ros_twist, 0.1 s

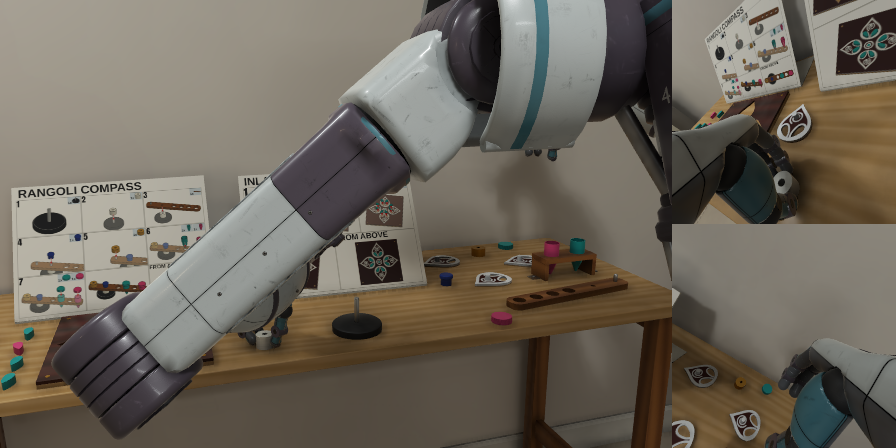R 792 -301 306, 0 0 -100, 100 0 0, 62, tips 21 17 153, 33 100 155, 10 99 155. L 532 403 25, 0 0 -100, -71 -71 0, 24, tips 22 -37 153, 33 -82 154, 8 -81 154. Base. Camera -558 493 514, 95 -20 -25, -21 -98 -2

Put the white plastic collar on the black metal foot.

right_twist: {linear: {x: 0.000, y: 0.000, z: 0.000}, angular: {x: 0.00, y: 0.00, z: 0.00}}
right_gripper: {position: 0.062}
right_thumb: {thumb_x: 0.000, thumb_y: 0.000, thumb_z: 0.000}
right_index: {index_x: 0.000, index_y: 0.000, index_z: 0.000}
right_middle: {middle_x: 0.000, middle_y: 0.000, middle_z: 0.000}
left_twist: {linear: {x: -0.001, y: -0.014, z: 0.156}, angular: {x: -0.06, y: 0.06, z: -0.26}}
left_gripper: {position: 0.009}
left_thumb: {thumb_x: 0.000, thumb_y: 0.000, thumb_z: 0.000}
left_index: {index_x: 0.000, index_y: 0.000, index_z: 0.000}
left_middle: {middle_x: 0.000, middle_y: 0.000, middle_z: 0.000}
cmd_vel: {linear: {x: 0.000, y: 0.000}, angular: {z: 0.00}}
